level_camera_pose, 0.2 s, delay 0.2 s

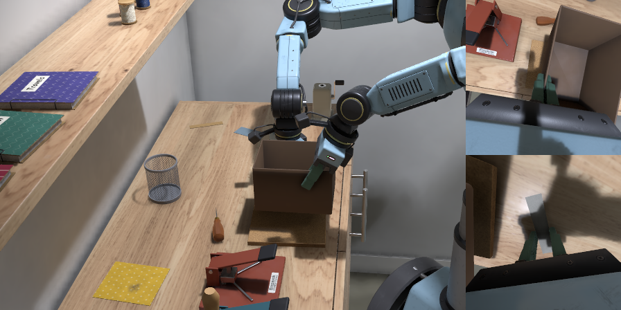R 81 880 1383, 0 100 0, -42 0 91, 25. L 109 752 1162, -47 88 8, 19 1 98, 2. Camera 893, -3 50 86, 100 7 0
R520720596500600500458500591025 L527688541453588508519501598002

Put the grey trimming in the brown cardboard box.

R520713596499600500458500591023 L527688541453588509519501598000
